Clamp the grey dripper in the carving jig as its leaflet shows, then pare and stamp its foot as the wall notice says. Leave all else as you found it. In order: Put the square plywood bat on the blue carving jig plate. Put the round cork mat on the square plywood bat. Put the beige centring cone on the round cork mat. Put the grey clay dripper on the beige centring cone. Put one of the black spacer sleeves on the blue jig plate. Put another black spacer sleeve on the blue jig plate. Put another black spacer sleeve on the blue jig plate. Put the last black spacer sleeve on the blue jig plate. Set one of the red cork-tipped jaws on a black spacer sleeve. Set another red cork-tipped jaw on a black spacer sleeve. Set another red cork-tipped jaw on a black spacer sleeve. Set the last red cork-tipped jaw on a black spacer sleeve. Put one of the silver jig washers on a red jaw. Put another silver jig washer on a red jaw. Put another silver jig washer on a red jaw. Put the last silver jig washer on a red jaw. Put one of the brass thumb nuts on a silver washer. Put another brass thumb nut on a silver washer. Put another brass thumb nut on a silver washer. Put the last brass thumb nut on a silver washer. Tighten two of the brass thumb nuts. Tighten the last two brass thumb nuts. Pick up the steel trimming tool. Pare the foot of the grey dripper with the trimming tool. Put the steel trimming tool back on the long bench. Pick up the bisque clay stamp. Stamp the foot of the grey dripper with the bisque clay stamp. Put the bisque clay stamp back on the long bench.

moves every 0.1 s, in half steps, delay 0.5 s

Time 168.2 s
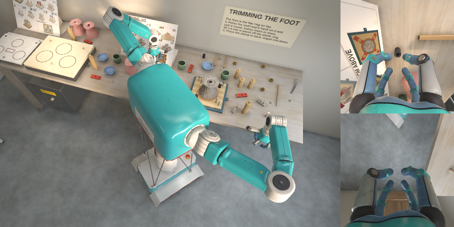C559 R617768367500600500589500546027t500480623i521500623m500520623r480500623e599710297 L473797541500600500546500411035t500524623i524500623m500476623r476500623e422696524

hold
L500498500
L502498500
hold
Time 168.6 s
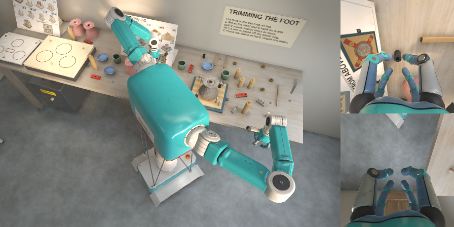C559 R617768367500600500589500546027t500480623i521500623m500520623r480500623e599710297 L473800541500600500546500411035t500524623i524500623m500476623r476500623e422697524

hold
hold
L498510498
L498524498
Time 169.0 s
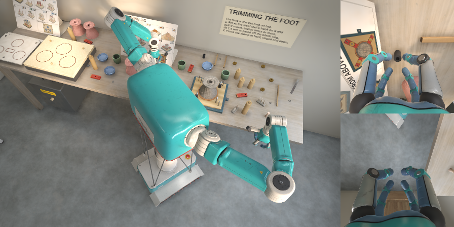C559 R617768367500600500589500546027t500480623i521500623m500520623r480500623e599710297 L473800541500600500546500411035t500524623i524500623m500476623r476500623e422697524

L498528498
L498526498
L498522498
L498518500
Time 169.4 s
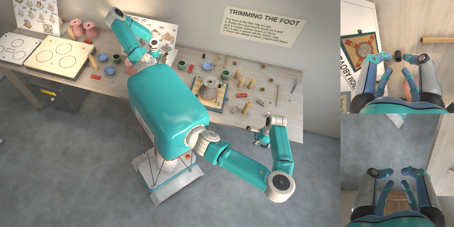C559 R617768367500600500589500546027t500480623i521500623m500520623r480500623e599710297 L473800541500600500546500411035t500524623i524500623m500476623r476500623e422697525

L500510500
hold
L498498500
hold
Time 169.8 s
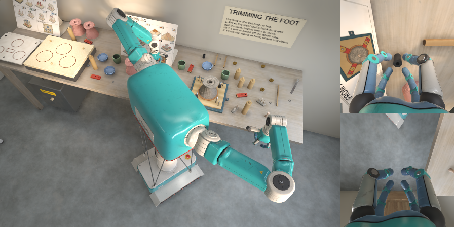C559 R617768367500600500589500546027t500480623i521500623m500520623r480500623e599710297 L473806541500600500546500411035t500524623i524500623m500476623r476500623e424700527

hold
hold
Lt500492500i491500500m500508500r508500500
Lt500488500i488500500m500511500r512500500
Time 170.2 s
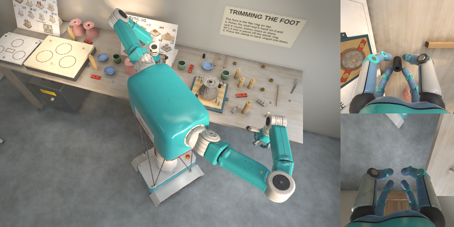C559 R617768367500600500589500546027t500480623i521500623m500520623r480500623e599710297 L473808541500600500546500411035t500524623i524500623m500476623r476500623e425702528

Lt500488500i487500500m500512500r512500500
Lt500495499i495500499m500505499r505500499
Lt500496498i492500497m500507497r507500497
Lt500493496i488500494m500511494r511500494
Lt500491495i486500492m500513493r513500493
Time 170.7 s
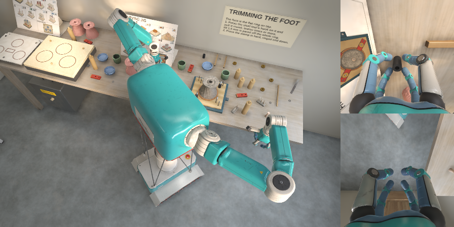C559 R617768367500600500589500546027t500480623i521500623m500520623r480500623e599710297 L473808541500600500546500411025t500519623i519500624m500480623r481500623e425702528

Li487500493
Lm500512494
hold
hold
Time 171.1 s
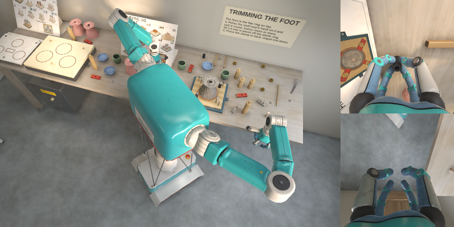C559 R617768367500600500589500546027t500480623i521500623m500520623r480500623e599710297 L473808541500600500546500411015t500514623i514500623m500485623r486500623e425702528

L500478500
L500454500
L500426500
L500406500
L502390500e461462449
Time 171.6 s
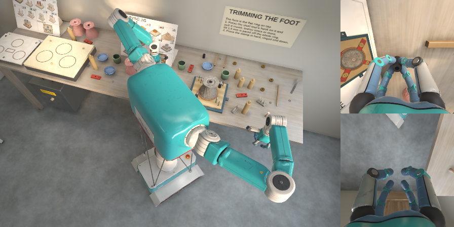C559 R617768367500600500589500546027t500480623i521500623m500520623r480500623e599710297 L473808541500600500546500411014t500513622i513500623m500486622r486500623e425702528

L507382495500498500500e461472449
L526388485500492500500
L550402473500486500500
L577432462498480500500
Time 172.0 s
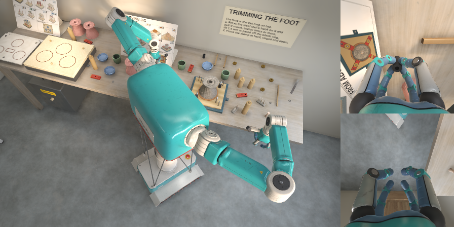C559 R617768367500600500589500546027t500480623i521500623m500520623r480500623e599710297 L473797541500600500546500411014t500513622i513500623m500486622r486500623e420694522

L597464452498474500500
L607486446500470500500
L609496444500470500500
L610500442500470498500
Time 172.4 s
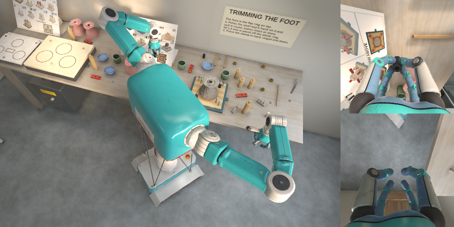C559 R617768367500600500589500546027t500480623i521500623m500520623r480500623e599710297 L477774539500600501550500413014t500513622i513500623m500486622r486500623e415690515

L609500444500468498500e620552565
L607498444500468498500
L608498442500468498500
L608500442500470500500
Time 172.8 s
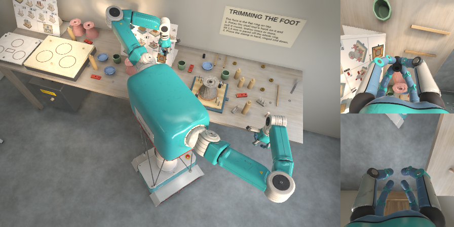C559 R617768367500600500589500546027t500480623i521500623m500520623r480500623e599710297 L494767530500600500563500422014t500513622i513500623m500486622r486500623e424696525

L607500444500470500500
L605502444500470498500
L599510446500472498500
L580530455500476498500e598522477
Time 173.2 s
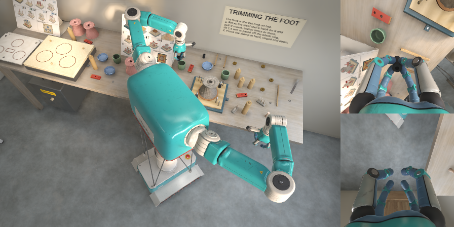C559 R617768367500600500589500546027t500480623i521500623m500520623r480500623e599710297 L518767518500600500579500438014t500513622i513500623m500486622r486500623e449707540

L562548466500482498500
L535552480
L510546492500496500500
L498526500
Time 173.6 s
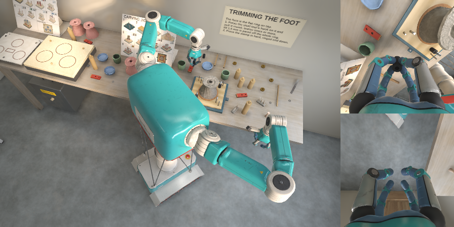C559 R617768367500600500589500546027t500480623i521500623m500520623r480500623e599710297 L544767504500600500591500459014t500513622i513500623m500486622r486500623e484716541

L498508500
hold
hold
hold
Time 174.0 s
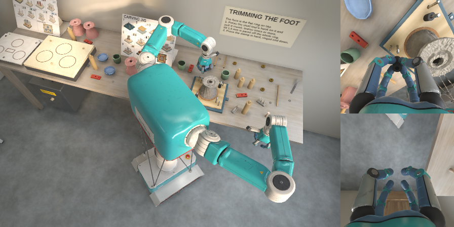C559 R618768367500600500589500546027t500480623i521500623m500520623r480500623e599710297 L555777498500600500595500469014t500513622i513500623m500486622r486500623e494722538

hold
hold
L496496499
hold
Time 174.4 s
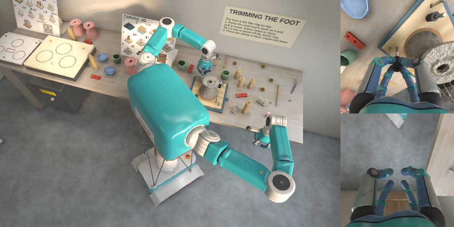C559 R617768367500600500589500546027t500480623i521500623m500520623r480500623e599710297 L555780498500600500595500470014t500513622i513500623m500486622r486500623e494723538

hold
hold
L498510498
L496522497
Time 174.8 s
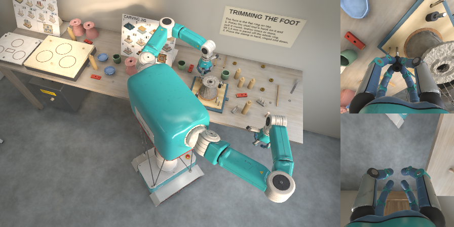C559 R617768367500600500589500546027t500480623i521500623m500520623r480500623e599710297 L555780498500600500595500470014t500513622i513500623m500486622r486500623e494723538

L496526499
L498522500
L498526500
L498532500t500493496m499512494
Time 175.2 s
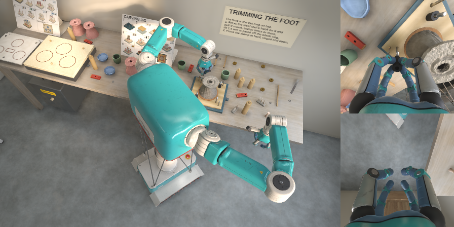C559 R617768367500600500589500546027t500480623i521500623m500520623r480500623e599710297 L555780498500600500595500470014t500513622i513500623m500486622r486500623e494722538

L498536500m499512494
L498540500m499512494
L498542498m499512494
L498540498m499512494
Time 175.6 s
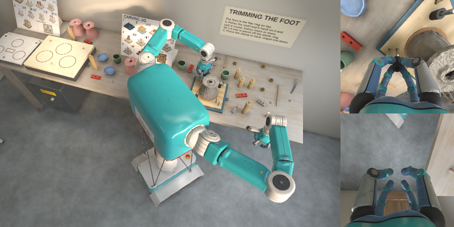C559 R617768367500600500589500546027t500480623i521500623m500520623r480500623e599710297 L554786498500600500595500470014t500513622i513500623m500486622r486500623e494725538

L498532500i488501493m499512494r512501494
L498522500m499512494
L498512500i488501493m499512494r512501494
Lm498512494
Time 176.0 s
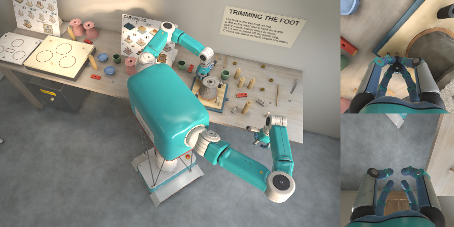C559 R617768367500600500589500546027t500480623i521500623m500520623r480500623e599710297 L554796498500600500595500470014t500513622i513500623m500486622r486500622e494731537

Li488501494m498512494r512501494
Lt500493497i488501494m498512494r512501494
Lt500495498i491501496m499509496r509501496
Lt500498499i497500499m500503499r503500499
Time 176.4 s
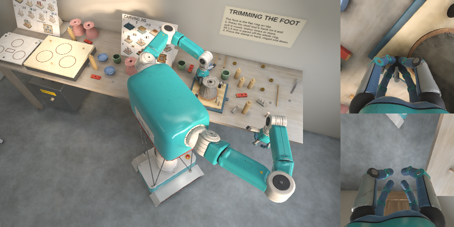C559 R617768367500600500589500546027t500480623i521500623m500520623r480500623e599710297 L554801498500600500596500470014t500513622i513500623m500486622r486500622e494734537

Lt500501500i501500500m500499500r499500500
Lt500502500i502500500m500498500r498500500
Lt500503500i503500500m500497500r497500500
Lt500504500i504500500m500496500r496500500
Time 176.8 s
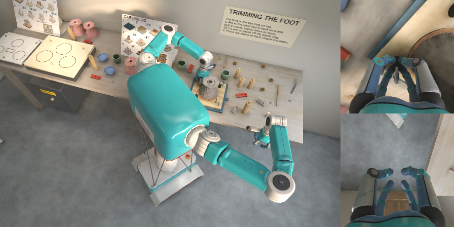C559 R617768367500600500589500546027t500480623i521500623m500520623r480500623e599710297 L554801498500600500596500470014t500513622i513500623m500486622r486500622e494734537

Lm500497500
Lt500503500i503500500r497500500
Li502500500m500498500r498500500
Lt500502500i502500500r498500500
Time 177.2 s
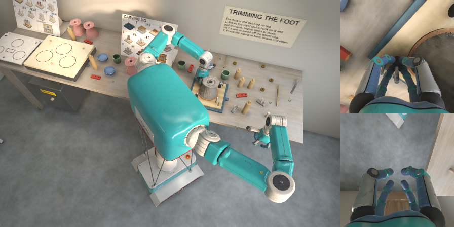C559 R617768367500600500589500546027t500480623i521500623m500520623r480500623e599710297 L554801498500600500596500470017t500515623i515500623m500484623r485500623e494734537

hold
hold
hold
L498474500
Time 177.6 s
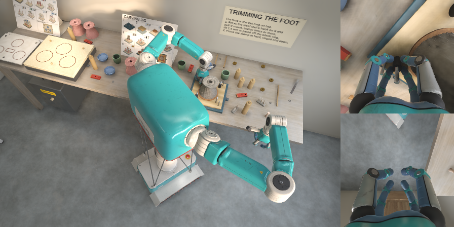C559 R617768367500600500589500546027t500480623i521500623m500520623r480500623e599710297 L554801498500600500596500470024t500519623i519500623m500481623r481500623e494734537

L498448502
L497420505
L494402509
L495394505
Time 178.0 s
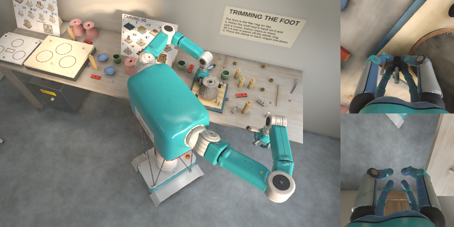C559 R617768367500600500589500546027t500480623i521500623m500520623r480500623e599710297 L554801498500600500596500470027t500520623i520500623m500480623r480500623e494734537

L500398502
L503420495e502454498
L504446489
L502472490
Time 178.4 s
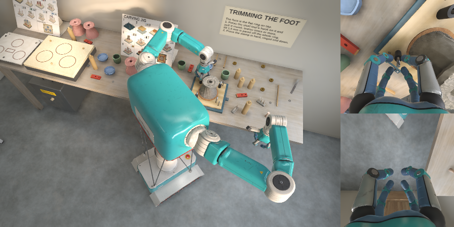C559 R617768367500600500589500546027t500480623i521500623m500520623r480500623e599710297 L554789499500600500595500470027t500520623i520500623m500480623r480500623e493729538

hold
hold
L500498500
B501500499
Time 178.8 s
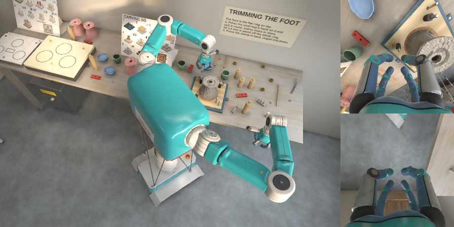C559 R618768367500600500589500546027t500480623i521500623m500520623r480500623e599709297 L554770499500600500595500470027t500520623i520500623m500480623r480500623e492718538

B505500490
B511500477
L502498498 B514499470
B511499476
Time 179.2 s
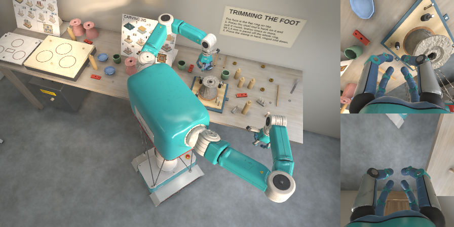C559 R617768367500600500589500546027t500480623i521500623m500520623r480500623e599709297 L554768498500600500595500470027t500520623i520500623m500480623r480500623e493716538

hold
L492496500
hold
L500498500
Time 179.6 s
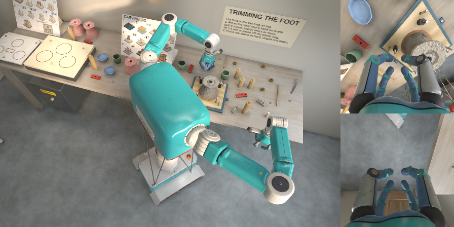C559 R619768363500600500591500542027t500480623i521500623m500520623r480500623e596709294 L563768497500600500594500465027t500520623i520500623m500480623r480500623e504716540

hold
hold
hold
L498498522500502500500t500504500i504500500m500496500r496500500 B500500500
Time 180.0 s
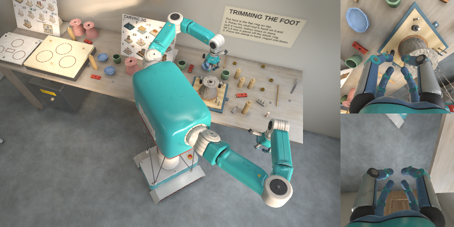C559 R618768362500600500592500540027t500480623i521500623m500520623r480500623e595709293 L565768497500600500593500463027t500520623i520500623m500480623r480500623e508716541

L500500551500504500500
L498500579500506500500
L499500598500508500500
L498502612500508500500
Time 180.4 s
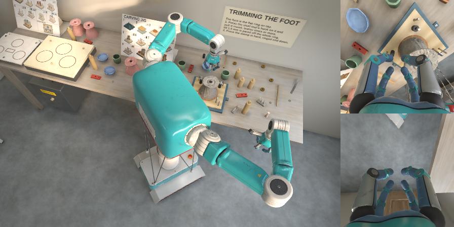C559 R619768362500600500592500540027t500480623i521500623m500520623r480500623e595709293 L565768497500600500593500463027t500520623i520500623m500480623r480500623e508716541

L498502620500508500500
L498502622500510500500
L498502622502510500500
L498502620502510500500
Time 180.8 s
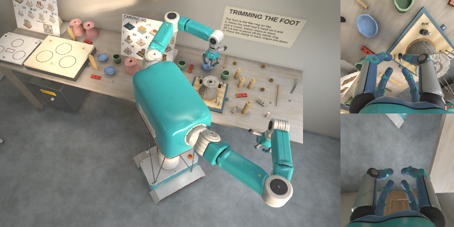C559 R619768362500600500592500540027t500480623i521500623m500520623r480500623e595709293 L565769512500600500591500459035t500524623i524500623m500476623r476500623e500716544

L499506618500510500500
L498522610500510500500
L499540596502508498500
L498562569502506498500
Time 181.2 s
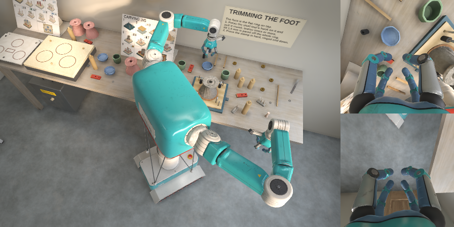C559 R619768362500600500592500540027t500480623i521500623m500520623r480500623e595709293 L566770538500600500589500454035t500524623i524500623m500476623r476500623e493717546

L498576542502504500500
L498582520
L498582508
L498570500
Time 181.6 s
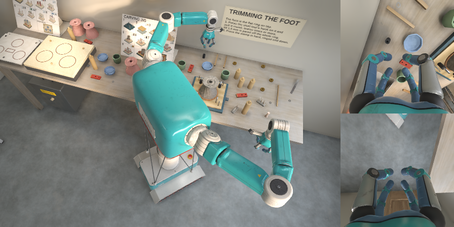C559 R619768362500600500592500540027t500480623i521500623m500520623r480500623e595709293 L566774559500600499586500448035t500524623i524500623m500476623r476500623e494719546

L498550500
L500524500
L500506498
hold
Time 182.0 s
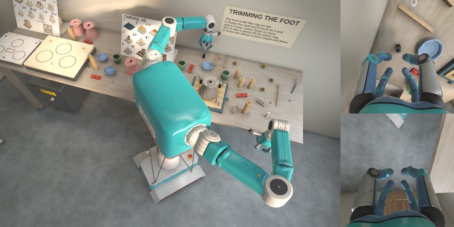C559 R619768362500600500592500540027t500480623i521500623m500520623r480500623e595709293 L566790568500600500584500446035t500524623i524500623m500476623r476500623e497726545

hold
L500508498
L505520497
L505526497
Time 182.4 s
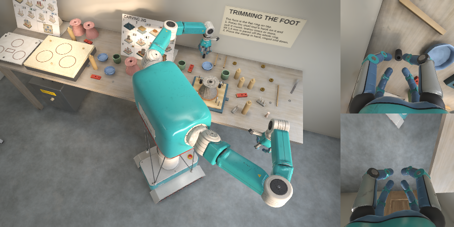C559 R619768362500600500592500540027t500480623i521500623m500520623r480500623e595709293 L566800568500600500585500447035t500524623i524500623m500476623r476500623e499732544

L500524498
L498520498
L498518500
hold
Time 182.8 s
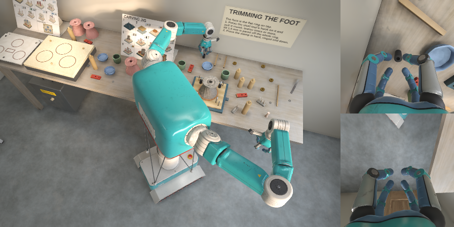C559 R619768362500600500592500540027t500480623i521500623m500520623r480500623e595709293 L566802567500600500585500447035t500524623i524500623m500476623r476500623e499733543

hold
hold
Lt500497500i496500500m500503500r503500500
Lt500489500i488500500m500511500r511500500
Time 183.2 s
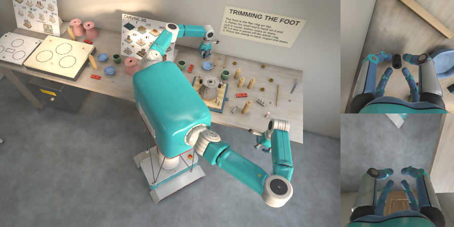C559 R619768362500600500592500540027t500480623i521500623m500520623r480500623e595709293 L567807567500600500585500447035t500524623i524500623m500476623r476500623e501736542

hold
Lt500489500i488500500m500511500r512500500
Lt500498499i495500498m500504498r504500498
Lt500496497i492500495m500508496r508500496
Lt500493495i487500492m500513493r512500493
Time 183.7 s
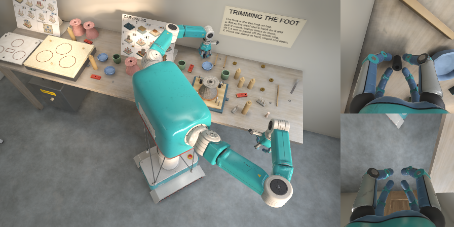C559 R619768362500600500592500540027t500480623i521500623m500520623r480500623e595709293 L567808567500600500585500447034t500524623i524500623m500476623r476500623e501736542

Lt500492496m500512494
hold
Li489500494
hold
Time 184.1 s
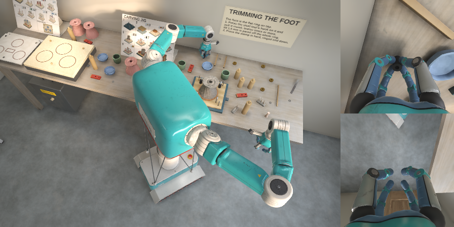C559 R619768362500600500592500540027t500480623i521500623m500520623r480500623e595709293 L567808567500600500585500447016t500514623i514500624m500485623r485500623e501736542

hold
L500476498
L500452500
L500420500
L498400498
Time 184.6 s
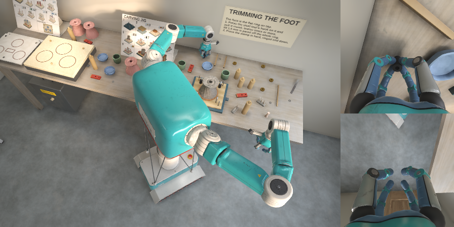C559 R619768362500600500592500540027t500480623i521500623m500520623r480500623e595709293 L567808567500600500585500447014t500513622i513500622m500486622r486500622e501736542

L501382496
L500378488498504500500
L504386462498514500500
L506406430500524500500
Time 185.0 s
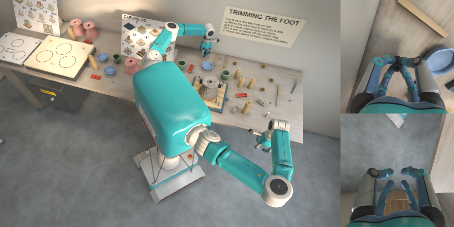C559 R619768362500600500592500540027t500480623i521500623m500520623r480500623e595709293 L567802567500600500585500447014t500513622i513500622m500486622r486500622e500734543

L508440402500534500500
Re500500500 L509472384500540500500e500480498
L511490376500542500500
L512494372498542500500
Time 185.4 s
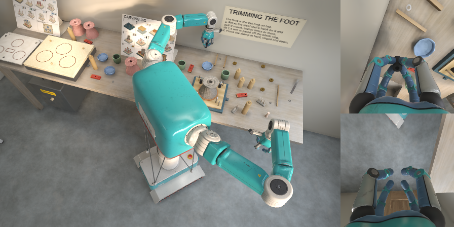C559 R619768362500600500592500540027t500480623i521500623m500520623r480500623e595709293 L567777565500600500583500445014t500513622i513500622m500486622r486500622e497723545

L512498372498542502500
L511498374498542502500
L511498374498542500500
L511496374500542500500
